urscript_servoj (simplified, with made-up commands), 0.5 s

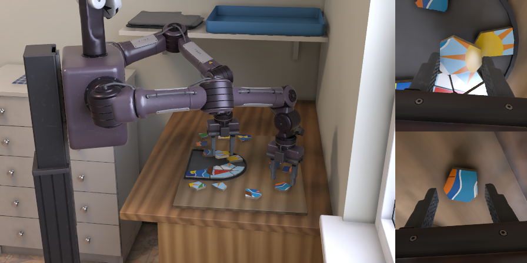R joints 97 14 -117 51 -74 21 -94, 631 -176 49, 0 0 -100, 67 -74 0, 60. L joints 104 17 -112 92 -71 12 69, 484 47 61, 0 0 -100, 99 -11 0, 54. Torso joints 670. Base. Camera 11 -1620 883, 20 90 -39, 97 -22 0
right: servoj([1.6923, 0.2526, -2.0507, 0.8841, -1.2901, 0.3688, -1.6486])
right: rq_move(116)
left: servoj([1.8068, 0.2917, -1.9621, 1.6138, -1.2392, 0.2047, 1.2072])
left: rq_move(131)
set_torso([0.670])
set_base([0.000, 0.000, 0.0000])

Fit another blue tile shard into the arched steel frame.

right: servoj([1.6937, 0.2530, -2.0503, 0.8865, -1.2898, 0.3679, -1.6489])
left: servoj([1.7987, 0.2534, -1.9712, 1.6055, -1.2241, 0.2013, 1.4623])
left: rq_move(159)
set_base([0.000, 0.000, -0.0002])
